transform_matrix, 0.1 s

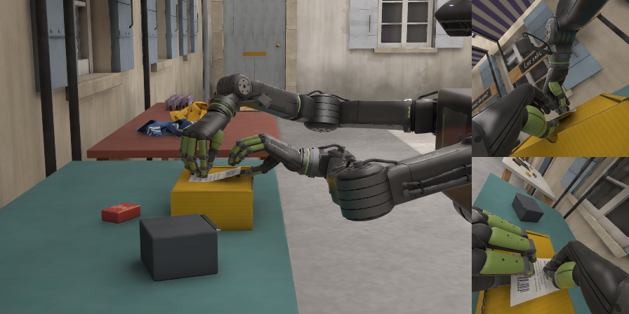R 641 -7 97, 10 14 -98, 56 81 18, 0, tips 14 44 123, 21 51 126, 4 49 125, -12 51 122, -27 53 110. L 567 -8 110, 88 0 -47, -47 -7 -88, 18, tips 15 -30 125, 21 -63 125, 4 -62 125, -13 -63 121, -27 -65 109. Base. Camera 542 1395 390, 2 -98 -18, -100 -2 -1
right matrix: -0.819 0.565 0.104 0.641 0.574 0.807 0.142 -0.007 -0.004 0.176 -0.984 0.097; gripper: 0.000; thumb: 0.014 0.044 0.123; index: 0.021 0.051 0.126; middle: 0.004 0.049 0.125; ring: -0.012 0.051 0.122; little: -0.027 0.053 0.110
left matrix: 0.031 -0.469 0.883 0.567 -0.998 -0.065 0.000 -0.008 0.058 -0.881 -0.470 0.110; gripper: 0.018; thumb: 0.015 -0.030 0.125; index: 0.021 -0.063 0.125; middle: 0.004 -0.062 0.125; ring: -0.013 -0.063 0.121; little: -0.027 -0.065 0.109
base: 0.000 0.000 0.000

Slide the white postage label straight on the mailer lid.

right matrix: -0.819 0.565 0.098 0.642 0.573 0.808 0.136 -0.008 -0.002 0.167 -0.986 0.088; thumb: 0.016 0.055 0.119; index: 0.020 0.042 0.123; middle: 0.004 0.047 0.124; ring: -0.012 0.052 0.122
left matrix: 0.031 -0.470 0.882 0.561 -0.998 -0.066 0.000 -0.007 0.058 -0.880 -0.471 0.111; gripper: 0.017; index: 0.021 -0.062 0.126; middle: 0.004 -0.062 0.126
